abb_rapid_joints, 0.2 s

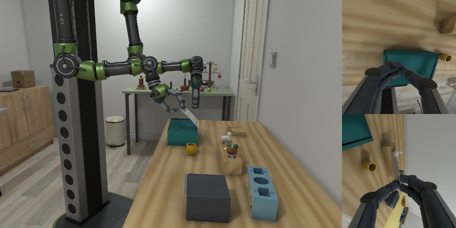R joints -34 -7 104 -19 -82 31, 521 -58 200, 88 -5 -47, 47 16 87, 0, tips 0 -6 144, 12 8 146, -12 6 146. L joints 13 0 95 51 -87 98, 497 196 157, 7 -19 -98, 33 -92 21, 0, tips 0 6 145, 12 -3 146, -12 -3 146. Torso joints 803. Base. Camera 923 -987 423, -42 87 -24, 90 44 1
T_ROB_R: MoveAbsJ [-34.0,-7.5,103.5,-19.4,-82.5,30.7], vmax, fine, tool0;
T_ROB_R: g_MoveTo 0.0;
T_ROB_R: Set_thumb [0.0,-6.3,144.1];
T_ROB_R: Set_index [11.5,8.0,146.0];
T_ROB_R: Set_middle [-11.5,6.3,145.8];
T_ROB_L: MoveAbsJ [12.5,0.4,94.5,51.4,-87.3,98.1], vmax, fine, tool0;
T_ROB_L: g_MoveTo 0.0;
T_ROB_L: Set_thumb [0.0,6.5,144.6];
T_ROB_L: Set_index [11.5,-2.7,145.8];
T_ROB_L: Set_middle [-11.5,-2.8,146.0];
Set_torso [802.6];
Set_base [0.0,0.0,0.0];

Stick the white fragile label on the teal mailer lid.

T_ROB_R: MoveAbsJ [-45.6,-4.2,99.5,-21.6,-85.4,41.3], vmax, fine, tool0;
T_ROB_R: Set_thumb [0.0,-0.5,141.4];
T_ROB_R: Set_index [11.5,3.3,144.2];
T_ROB_R: Set_middle [-11.5,0.7,143.6];
T_ROB_L: MoveAbsJ [12.6,0.4,94.5,51.5,-87.3,98.0], vmax, fine, tool0;
T_ROB_L: Set_thumb [0.0,4.6,143.9];
T_ROB_L: Set_index [11.5,-1.2,145.0];
T_ROB_L: Set_middle [-11.5,-1.5,145.5];
